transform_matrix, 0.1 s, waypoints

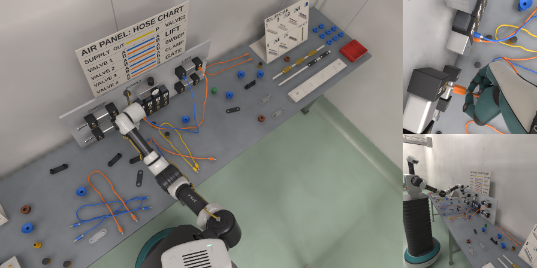R 682 -264 1076, 51 57 -65, -12 -70 -71, 0, tips 17 36 106, 19 53 108, 6 45 63, -10 43 56, -22 42 51. Base. Camera 76 16 2301, 21 -38 -90, -73 -67 11
matrix: 0.854 -0.118 0.507 0.682 -0.435 -0.699 0.568 -0.264 0.287 -0.706 -0.648 1.076; gripper: 0.000; thumb: 0.017 0.036 0.106; index: 0.019 0.053 0.108; middle: 0.006 0.045 0.063; ring: -0.010 0.043 0.056; little: -0.022 0.042 0.051
base: 0.000 0.000 0.000

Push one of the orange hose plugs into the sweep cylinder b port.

matrix: 0.854 -0.113 0.508 0.687 -0.430 -0.703 0.566 -0.265 0.293 -0.702 -0.649 1.077; gripper: 0.001; thumb: 0.018 0.043 0.103; index: 0.020 0.046 0.104; middle: 0.006 0.044 0.063; little: -0.021 0.042 0.051
base: 0.000 0.001 0.000
